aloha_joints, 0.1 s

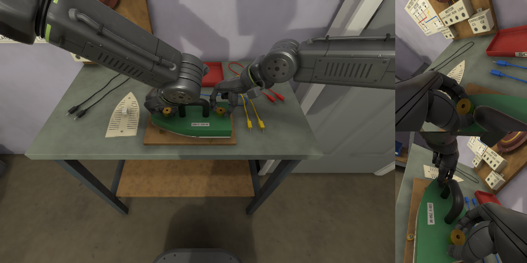R joints 109 43 -115 108 103 -37 11, 498 -69 74, -13 11 -99, 63 77 0, 23, tips 15 21 105, 20 57 105, 6 57 105, -8 35 47, -19 34 43. L joints 127 11 -131 112 87 -76 153, 496 85 75, 15 -8 -99, -52 -85 -1, 23, tips 13 -21 104, 21 -57 105, 5 -58 105, -8 -34 48, -19 -34 44. Torso joints 590. Base. Head 0 52. Camera 129 -1 453, 61 0 -79, 0 -100 0
[2.221, 0.192, -2.292, 1.953, 1.518, -1.331, 2.675, 0.29, 0.013, -0.021, 0.104, 0.021, -0.057, 0.105, 0.005, -0.058, 0.105, -0.008, -0.034, 0.048, -0.019, -0.034, 0.044, 1.901, 0.758, -1.999, 1.887, 1.791, -0.650, 0.201, 0.29, 0.015, 0.021, 0.105, 0.020, 0.057, 0.105, 0.006, 0.057, 0.105, -0.008, 0.035, 0.047, -0.019, 0.034, 0.043, 0.590, 0.000, 0.000, 0.000, -0.001, 0.909]

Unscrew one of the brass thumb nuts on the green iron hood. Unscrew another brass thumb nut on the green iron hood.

[2.255, 0.296, -2.319, 2.071, 1.317, -1.179, 2.473, 0.34, 0.013, -0.019, 0.104, 0.021, -0.060, 0.105, 0.005, -0.061, 0.105, -0.008, -0.034, 0.048, -0.018, -0.035, 0.044, 1.971, 0.744, -2.058, 2.015, 1.369, -0.687, 0.913, 0.34, 0.015, 0.020, 0.105, 0.020, 0.059, 0.105, 0.006, 0.060, 0.105, -0.008, 0.035, 0.047, -0.018, 0.034, 0.043, 0.589, 0.000, 0.000, 0.000, -0.004, 0.907]
